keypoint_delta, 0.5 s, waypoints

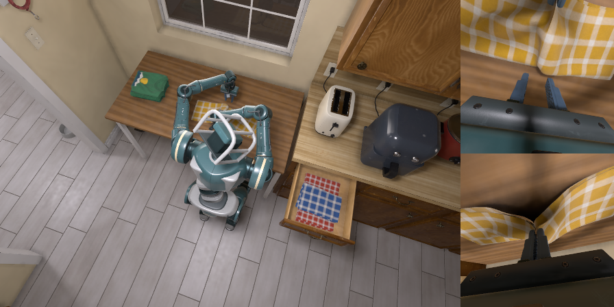R -25 1398 916, 18 84 52, -94 -1 34, 3. L 19 1371 1042, -2 100 -5, -94 0 34, 34. Base. Camera 2278, 2 91 42, 100 -2 0

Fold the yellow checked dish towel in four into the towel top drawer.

R500500500504500499496500502 L492532492501499499501499500 B500500500
